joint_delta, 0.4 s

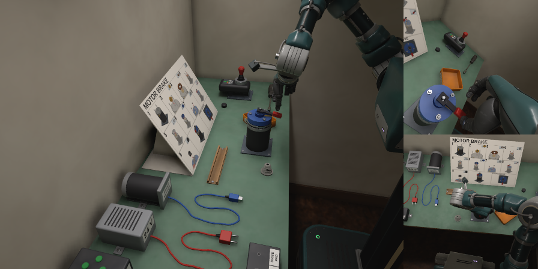R joints 135 12 -121 112 119 -98 164, 409 -49 195, -1 -2 -100, 8 -100 2, 38, tips 15 20 124, 24 74 125, 6 74 126, -10 40 63, -21 39 58. Torso joints 615. Base. Camera 422 813 682, 23 -77 -59, -96 -26 -4

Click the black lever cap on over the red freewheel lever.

R501648450545265571198502t500499500i500501500m500501500r500500502l500500502 B500500500
